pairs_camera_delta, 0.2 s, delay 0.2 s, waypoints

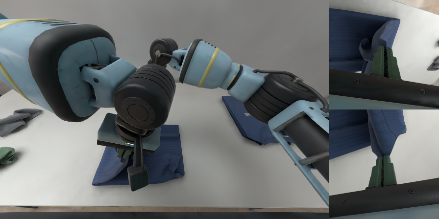R -89 -42 472, -43 63 64, -90 -30 -31, 2. L -108 113 294, -41 63 66, -91 -29 -29, 4. Base. Head 0 46. Camera 1316, 0 -70 -72

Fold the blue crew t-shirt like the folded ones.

R: position x=-30 y=+0 z=+0 rotation rx=+0.1 ry=+0.0 rz=+0.0 grip=-2 | L: position x=-30 y=+0 z=+0 rotation rx=-0.1 ry=-0.1 rz=+0.1 grip=-4 | base forward=+0 left=-27 turn_left=+0.0 | head pan=+0.0 tilt=+0.1
